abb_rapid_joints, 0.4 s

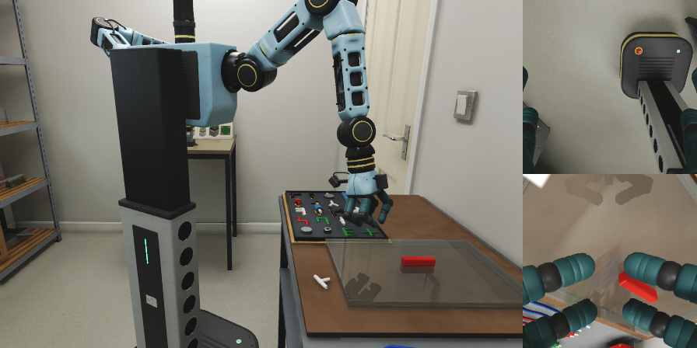R joints 13 132 -112 117 -53 -4 146, -37 -607 101, -8 -27 -96, 96 -29 0, 16, tips 19 -16 109, 19 16 109, -19 16 109, -19 -17 109. L joints -10 121 14 126 -63 75 -51, 368 299 294, 0 0 -100, 0 -100 0, 112, tips 19 66 131, 19 -66 131, -19 -66 131, -19 66 131. Torso joints 795. Base. Camera -752 -724 430, 83 47 -29, 50 -87 1
T_ROB_R: MoveAbsJ [13.1,132.3,-112.4,117.4,-52.9,-4.2,145.9], vmax, fine, tool0;
T_ROB_R: g_MoveTo 16.4;
T_ROB_R: Set_thumb [18.6,-16.4,108.9];
T_ROB_R: Set_index [18.6,16.2,109.5];
T_ROB_R: Set_middle [-18.6,16.4,109.0];
T_ROB_R: Set_ring [-18.6,-16.7,108.9];
T_ROB_L: MoveAbsJ [-9.6,120.8,14.2,126.5,-63.3,74.8,-50.7], vmax, fine, tool0;
T_ROB_L: g_MoveTo 111.7;
T_ROB_L: Set_thumb [18.6,66.1,131.0];
T_ROB_L: Set_index [18.6,-66.1,131.0];
T_ROB_L: Set_middle [-18.6,-66.1,131.0];
T_ROB_L: Set_ring [-18.6,66.1,131.0];
Set_torso [794.6];
Set_base [0.0,0.0,0.0];

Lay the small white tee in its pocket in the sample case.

T_ROB_R: MoveAbsJ [8.7,119.8,-129.8,120.0,-44.2,-27.5,152.7], vmax, fine, tool0;
T_ROB_R: g_MoveTo 16.2;
T_ROB_R: Set_thumb [18.6,-16.4,108.8];
T_ROB_R: Set_index [18.6,16.3,109.4];
T_ROB_R: Set_middle [-18.6,16.9,108.9];
T_ROB_R: Set_ring [-18.6,-16.8,108.8];
T_ROB_L: MoveAbsJ [-9.7,120.8,14.2,126.4,-63.2,74.7,-50.7], vmax, fine, tool0;
